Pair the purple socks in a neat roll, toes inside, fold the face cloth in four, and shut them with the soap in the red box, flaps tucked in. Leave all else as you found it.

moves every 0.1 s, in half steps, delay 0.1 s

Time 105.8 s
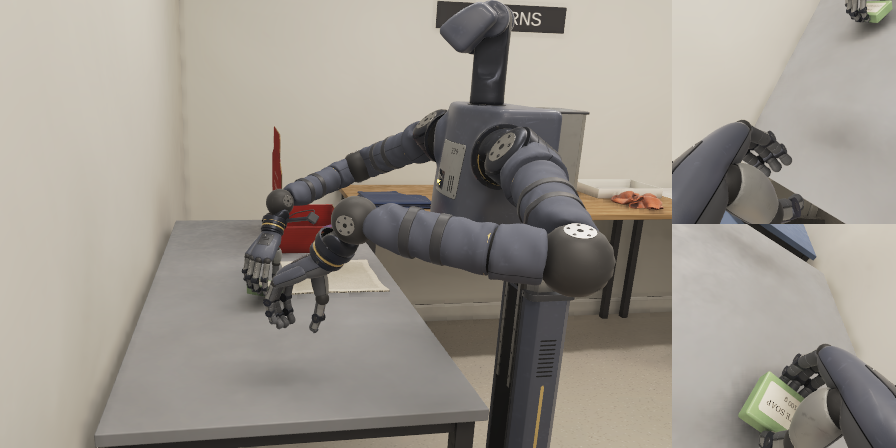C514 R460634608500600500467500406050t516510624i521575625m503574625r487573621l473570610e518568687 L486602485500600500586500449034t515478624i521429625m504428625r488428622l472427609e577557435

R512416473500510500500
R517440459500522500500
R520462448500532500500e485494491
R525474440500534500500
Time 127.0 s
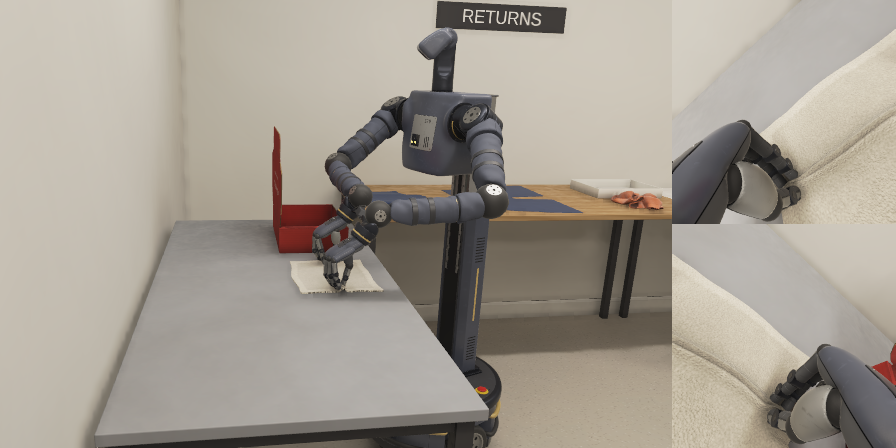C514 R495641686500600500401500483003t515532625i522551626m504550625r487547621l472549609e504582769 L504641635500600500599500517004t515469625i521449626m504451626r488453622l472451610e606583646

R478442496i496482492 L478442496
R484460499t503533486i497482492 L484460497
Rm501491496
Lm501508496
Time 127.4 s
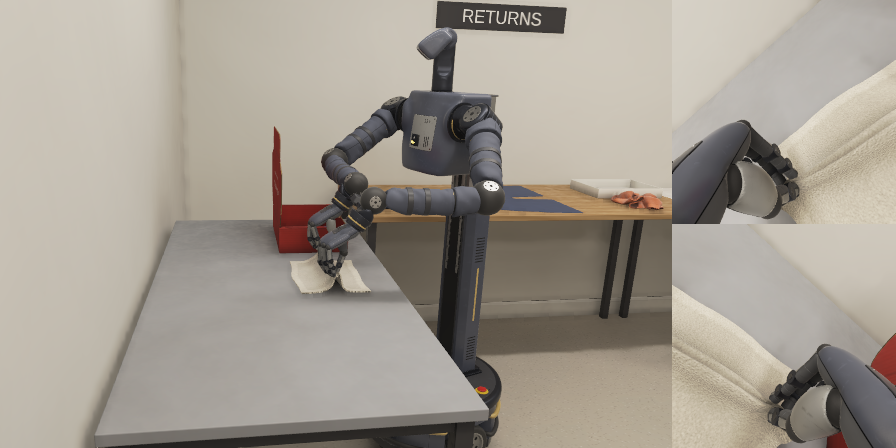C514 R492631685500600500401500483002t515533625i522551626m504550625r487547621l472549609e501578769 L500631635500600500599500517001t515465625i521448626m504449625r488453622l472451610e603580644

hold
hold
R482458497e476454496 L484456497
R465414495e461426493 L465414495
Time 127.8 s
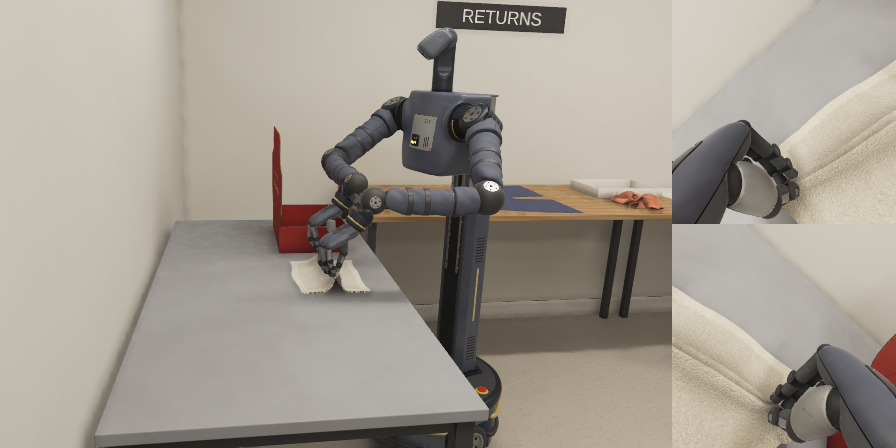C514 R492631685500600500401500483002t515533625i521551626m505550625r487547621l472549609e501578769 L500631635500600500599500517001t516465625i521448626m505449625r488453622l472451610e603580644

R461396495e461416495 L461396495
R474408496e474432496 L472408498
R508446501e490466497 L508446503
R545492508 L547494508
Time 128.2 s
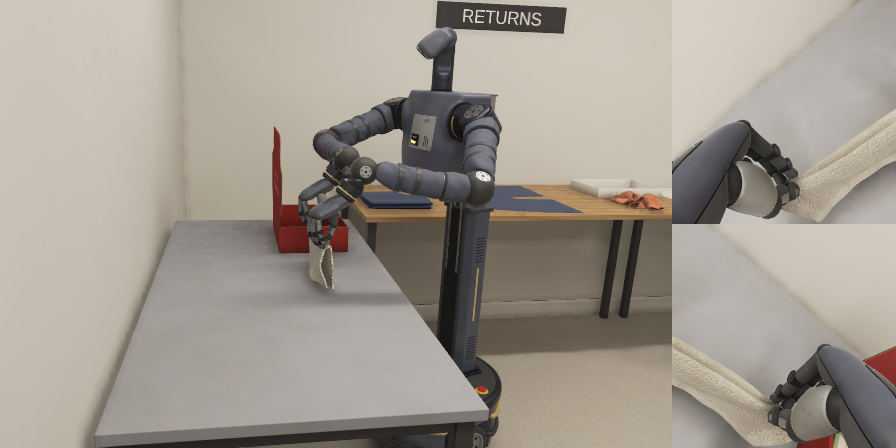C514 R484610684500600500401500483002t515533625i521551626m505550625r487547621l472549609e493561768 L493610634500600500599500517001t516465625i521448626m505449625r488453622l472451610e596574642

R563526509 L563528509
R563544509 L561544509
R557554509 L557554509
R553556512 L555556510
